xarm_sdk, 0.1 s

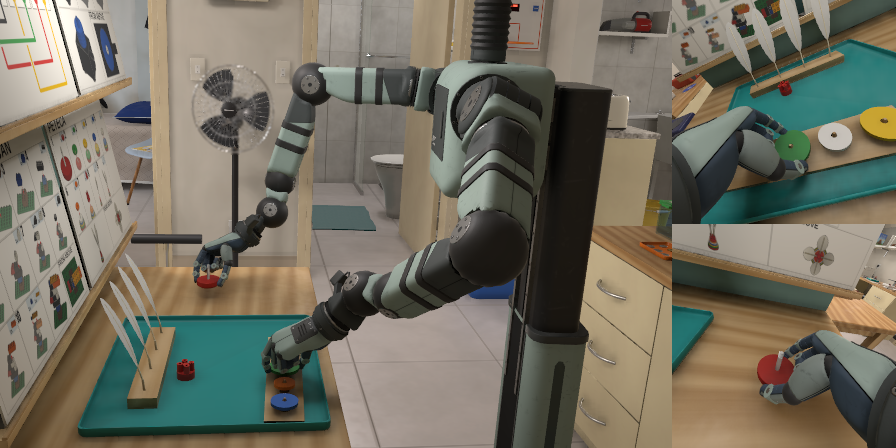R 577 -149 840, 19 54 -82, 95 -32 1, 28, tips 12 12 105, 12 66 105, 6 38 53, -8 36 47. L 388 212 828, 17 -41 -90, -93 -37 -1, 27, tips 12 -12 105, 13 -66 105, 6 -38 53, -8 -36 47. Base. Camera 325 1257 1364, -1 -96 -27, -100 0 4
right.set_servo_cartesian([576.8, -149.5, 840.2, 179.4, -34.7, 71.5])
right.set_gripper_position(295)
right.move_thumb(12.4, 11.5, 104.5)
right.move_index(12.2, 66.1, 105.1)
right.move_middle(5.5, 38.0, 52.9)
right.move_ring(-8.2, 35.7, 46.8)
left.set_servo_cartesian([387.9, 212.1, 828.1, -179.5, -26.4, -68.5])
left.set_gripper_position(288)
left.move_thumb(12.4, -11.8, 104.5)
left.move_index(13.0, -65.7, 105.0)
left.move_middle(5.5, -37.7, 53.2)
left.move_ring(-8.4, -35.6, 47.3)
base.move(0.0, 0.0, 0.0)

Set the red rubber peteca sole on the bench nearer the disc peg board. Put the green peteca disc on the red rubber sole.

right.set_servo_cartesian([557.0, -124.7, 834.5, 179.9, -35.0, 76.7])
right.set_gripper_position(139)
right.move_thumb(12.7, 23.0, 103.3)
right.move_index(13.2, 55.6, 103.6)
right.move_middle(5.5, 38.0, 52.8)
right.move_ring(-8.2, 35.3, 47.2)
left.set_servo_cartesian([388.0, 212.4, 827.8, -179.5, -26.4, -68.5])
left.set_gripper_position(125)
left.move_thumb(13.0, -24.0, 102.5)
left.move_index(13.9, -54.4, 103.2)
left.move_middle(5.5, -37.2, 53.4)
left.move_ring(-8.3, -35.1, 47.6)
